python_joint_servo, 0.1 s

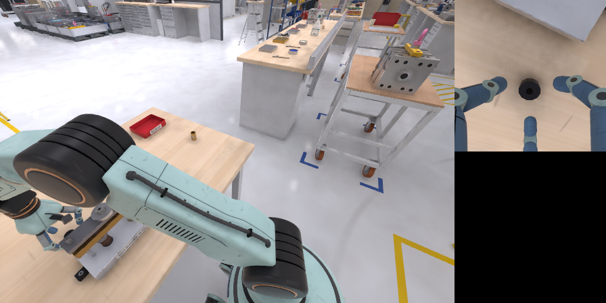R joints -14 37 72 -3 61 -62, 567 146 898, 0 0 -100, 23 97 0, 65, tips 0 -41 146, 35 20 147, -35 20 147. Torso joints 216. Base. Head -66 45. Camera 9 135 1467, 29 -65 -70, -92 -40 0
arm.servo_j([-0.245, 0.653, 1.260, -0.044, 1.056, -1.078])
arm.gripper.move(0.065)
arm.move_thumb(0.000, -0.041, 0.146)
arm.move_index(0.035, 0.020, 0.147)
arm.move_middle(-0.035, 0.020, 0.147)
torso.move(0.216)
base.move(0.000, 0.000, 0.000)
head.move(-1.156, 0.777)

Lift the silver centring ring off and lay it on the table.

arm.servo_j([-0.248, 0.593, 1.221, -0.042, 1.155, -1.062])
arm.gripper.move(0.066)
arm.move_index(0.036, 0.021, 0.147)
arm.move_middle(-0.035, 0.021, 0.147)
